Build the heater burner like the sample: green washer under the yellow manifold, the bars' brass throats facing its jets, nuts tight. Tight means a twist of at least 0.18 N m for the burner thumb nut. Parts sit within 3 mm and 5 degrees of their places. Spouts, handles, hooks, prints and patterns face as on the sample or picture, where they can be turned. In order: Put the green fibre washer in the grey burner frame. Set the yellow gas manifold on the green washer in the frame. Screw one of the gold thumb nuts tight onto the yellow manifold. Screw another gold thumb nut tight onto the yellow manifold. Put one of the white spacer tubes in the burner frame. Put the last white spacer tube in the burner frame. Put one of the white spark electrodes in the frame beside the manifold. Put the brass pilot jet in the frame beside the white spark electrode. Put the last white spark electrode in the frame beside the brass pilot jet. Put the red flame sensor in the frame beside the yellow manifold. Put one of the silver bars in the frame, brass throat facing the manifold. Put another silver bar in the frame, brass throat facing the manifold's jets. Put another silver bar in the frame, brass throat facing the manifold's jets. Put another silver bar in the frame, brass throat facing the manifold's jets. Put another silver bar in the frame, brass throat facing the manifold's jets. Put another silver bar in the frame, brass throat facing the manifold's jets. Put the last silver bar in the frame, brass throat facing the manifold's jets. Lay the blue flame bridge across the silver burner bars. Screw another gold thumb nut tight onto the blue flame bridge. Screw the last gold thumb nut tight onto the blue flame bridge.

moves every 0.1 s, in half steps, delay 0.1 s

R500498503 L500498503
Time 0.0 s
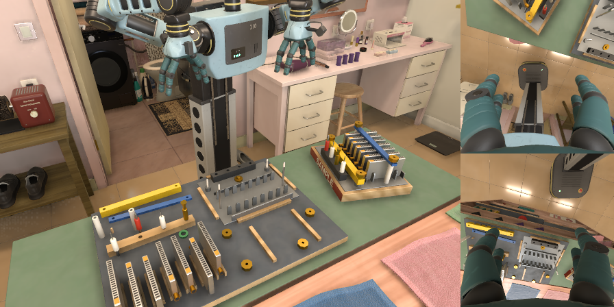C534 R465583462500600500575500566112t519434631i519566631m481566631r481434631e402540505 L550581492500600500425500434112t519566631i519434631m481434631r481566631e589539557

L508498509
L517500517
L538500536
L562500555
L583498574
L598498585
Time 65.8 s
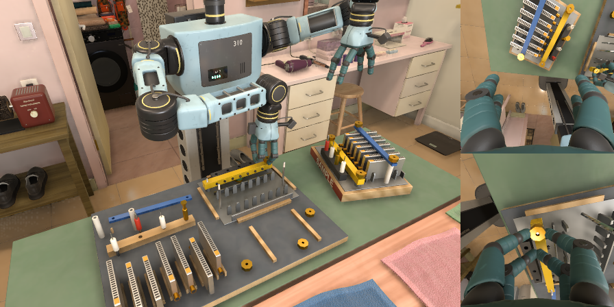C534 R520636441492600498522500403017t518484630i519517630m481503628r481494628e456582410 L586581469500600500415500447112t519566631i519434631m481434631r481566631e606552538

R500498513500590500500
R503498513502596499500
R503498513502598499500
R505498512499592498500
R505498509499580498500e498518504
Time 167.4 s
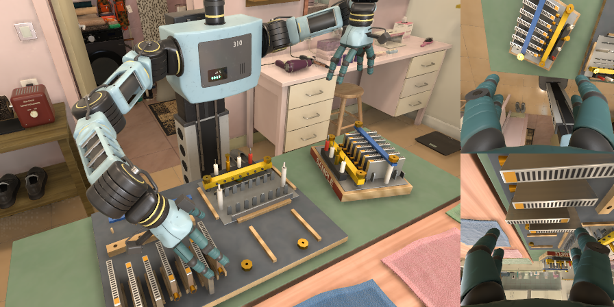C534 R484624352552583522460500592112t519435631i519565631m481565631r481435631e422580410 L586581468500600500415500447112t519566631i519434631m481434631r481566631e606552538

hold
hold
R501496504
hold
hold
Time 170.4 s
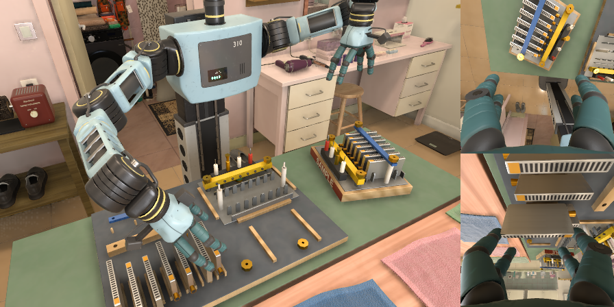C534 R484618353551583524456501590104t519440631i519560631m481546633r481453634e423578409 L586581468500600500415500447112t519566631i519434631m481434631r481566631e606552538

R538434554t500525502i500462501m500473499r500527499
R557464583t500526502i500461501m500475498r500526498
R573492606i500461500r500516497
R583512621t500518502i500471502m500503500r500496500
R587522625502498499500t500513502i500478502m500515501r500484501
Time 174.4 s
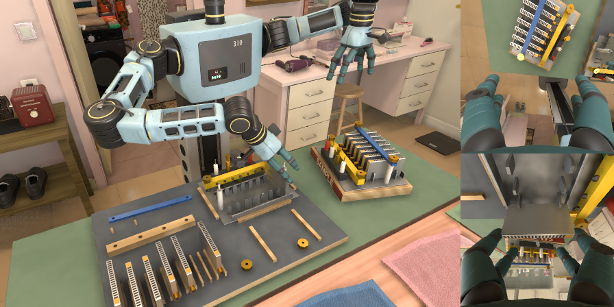C534 R532628421553581526456500590103t519441631i519561630m481545633r481455634e426587410 L586581468500600500415500447112t519566631i519434631m481434631r481566631e606552538

R497512503t500508502i499486503m500501500r500499500
Rt500513502i499480503m500491500r500509500
Rt500518503i499473503m500483501r500517501
Rt500518502i499472502m500484500r500516500
Rt500515502i499478503m500494500r500505500
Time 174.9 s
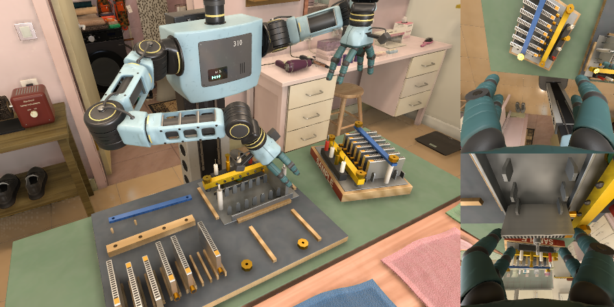C534 R532630421553581526456500590102t518441631i519560631m481542633r481457634e426587410 L586581469500600500415500447112t519566631i519434631m481434631r481566631e606552538

Rt500507501i499489502m500502500r500498500
R498498501t500499500i500500501m500507500r500493500
R498496501t500498500i500502500m500509500r500492500
R498494501t500496500i500504500m500509500r500492500
R498486501t500493500i500506500m500519500r500482500
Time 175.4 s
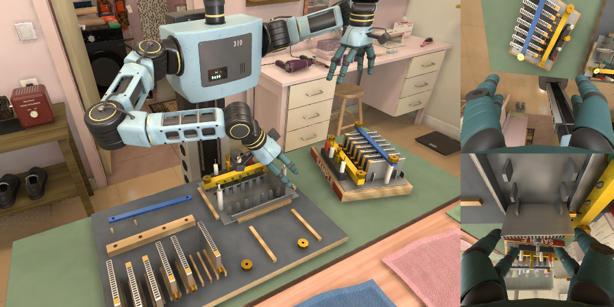C534 R532630421553581526456500590107t518439630i519562630m481541633r481458634e426587410 L586581468500600500415500447112t519566631i519434631m481434631r481566631e606552538

R497474500t500494501i500504501m500519499r500481499
R489456491500500503500t500498501i500501501m500517498r500484498
R477436475498500507500r500490498
R456436448495500512500t500502500m500506498r500494498
R433456418491500518500i500499500
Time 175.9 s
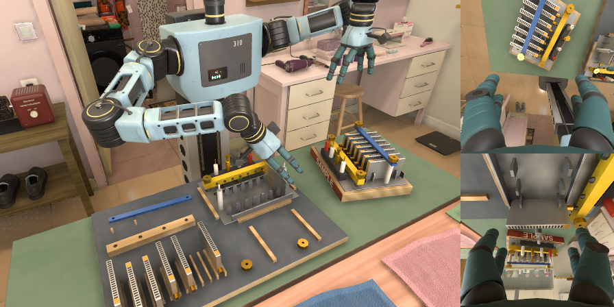C534 R529621419551582525456500590112t518434631i519566631m481563632r481438633e425583409 L586581468500600500415500447112t519566631i519434631m481434631r481566631e606552538

R414480395489500525500
R404494382486500527500
R400500378486502530500
R400502378486502530500
R400502378486502530500
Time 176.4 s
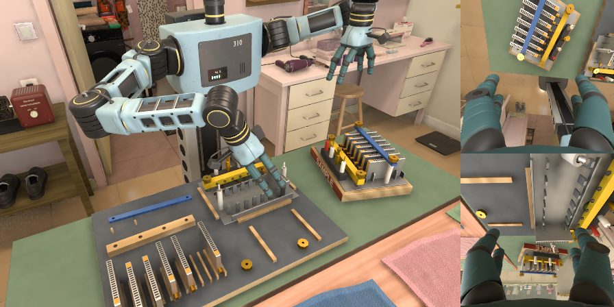C534 R513618397538591518456500590112t518435631i519565631m481565631r481435631e420578410 L586581468500600500415500447112t519566631i519434631m481434631r481566631e606552538

R401502376486500530500
R405510384486500527500
R417522398488500526500
R435532426490500519500e512494495
R461538457492500512500e507496496
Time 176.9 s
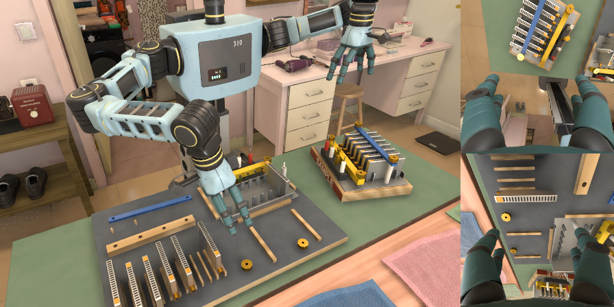C534 R493620371519598510457499590112t518435631i519565631m481565631r481435631e421575409 L586581468500600500415500447112t519566631i519434631m481434631r481566631e606552538

R482532481e506504498
R493520495e504506499
hold
hold
hold
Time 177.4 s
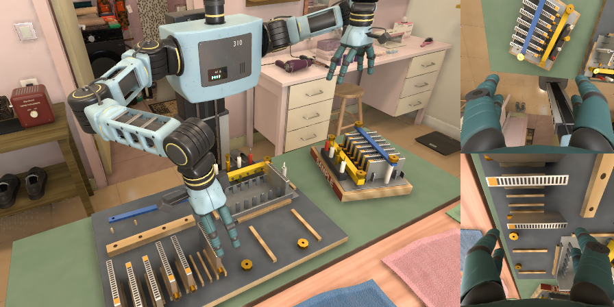C534 R488625364514599506456500590112t518435631i519565631m481565631r481435631e421575409 L586581468500600500415500447112t519566631i519434631m481434631r481566631e606552538

hold
R500508503
R500518503
R500526503
R500528503
R500524503
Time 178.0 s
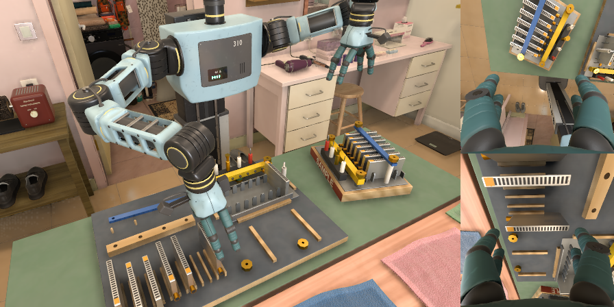C534 R488628364514599506457500590112t518435631i519565631m481565631r481435631e421576409 L586581468500600500415500447112t519566631i519434631m481434631r481566631e606552538

R500518503t500505500i500495500m500495500r500504500
R500512503
Rt500505500i500495500r500504500
Rt500505500i500495500m500496500r500504500
Rt501500500i500501500m500496499
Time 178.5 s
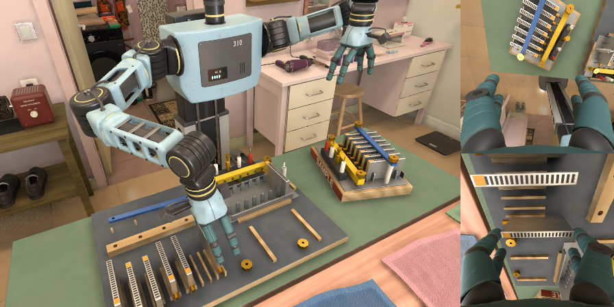C534 R489632365514599506456500590105t518440631i519561631m481560631r481440632e421578410 L586581468500600500415500447112t519566631i519434631m481434631r481566631e606552538

R498500501t500499500i500501500r500504499
Rt500506501i500492502m500495501r500504501
Rt500516503i500476504m500482503r500518503
Rt500525502i500463502m500468502r500532502
R500496503t500526502i500459501m500467500r500533500
R500492503t500523502i500463502m500480499r500520499
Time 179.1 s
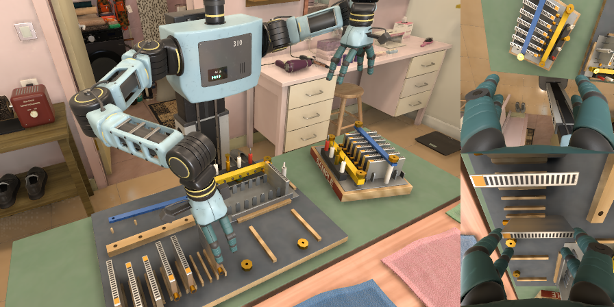C534 R488632365514599506456500590101t519442631i519560631m481537634r481463634e421578410 L586581468500600500415500447112t519566631i519434631m481434631r481566631e606552538

R500480503t500516502i500473503m500502500r500498500
R498462504500496500500t500512502i500480503m500515501r500484501
R503440513498486501500t500508502i500485503m500520501r500479501
R511424525494470502500t500506501i500489502m500518500r500481499
R523436549490438503500t500505501i500491502m500515499r500485498
